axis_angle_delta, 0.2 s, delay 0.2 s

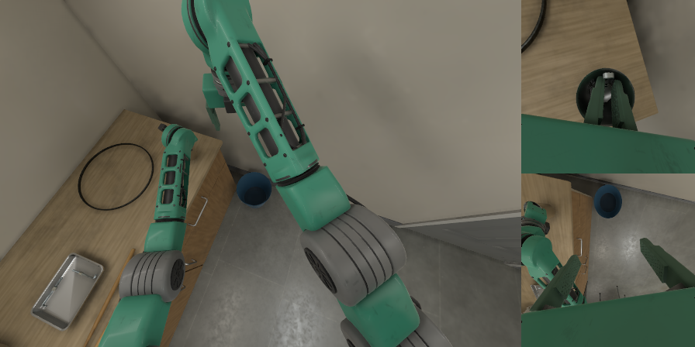R 560 32 1161, 0 0 -100, 0 -100 0, 104. L 686 307 873, 44 31 -84, 58 -82 0, 13. Base. Camera 256 -5 1555, 36 -3 -93, -8 -100 0

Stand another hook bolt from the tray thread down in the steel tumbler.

right position: 0.0 0.0 0.0
left position: -0.8 -0.5 1.8; gripper: 1.3
